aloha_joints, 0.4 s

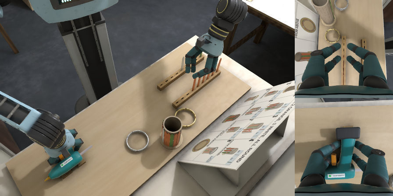R joints 62 39 -73 79 -104 96 114, 488 -233 44, -22 -3 -98, -23 97 3, 29, tips 19 -15 131, 19 31 131, -19 26 131, -19 -33 130. L joints 106 75 -118 106 119 -55 33, 472 255 156, 14 -53 -84, -96 -26 0, 14, tips 19 15 131, 19 -15 131, -19 -15 131, -19 15 131. Torso joints 748. Base. Camera 893 -107 777, -52 23 -82, 43 90 -3
[1.856, 1.307, -2.065, 1.845, 2.074, -0.964, 0.578, 0.13, 0.019, 0.015, 0.131, 0.019, -0.015, 0.131, -0.019, -0.015, 0.131, -0.019, 0.015, 0.131, 1.085, 0.685, -1.268, 1.374, -1.820, 1.672, 1.986, 0.26, 0.019, -0.015, 0.131, 0.019, 0.031, 0.131, -0.019, 0.026, 0.131, -0.019, -0.033, 0.130, 0.748, 0.000, 0.000, 0.000]

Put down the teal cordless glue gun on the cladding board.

[1.854, 1.302, -2.064, 1.838, 2.078, -0.964, 0.575, 0.12, 0.019, 0.015, 0.131, 0.019, -0.015, 0.131, -0.019, -0.015, 0.131, -0.019, 0.015, 0.131, 1.078, 0.677, -1.273, 1.361, -1.829, 1.656, 1.979, 0.29, 0.019, -0.017, 0.131, 0.019, 0.033, 0.131, -0.019, 0.029, 0.131, -0.019, -0.036, 0.131, 0.748, 0.000, 0.000, 0.000]
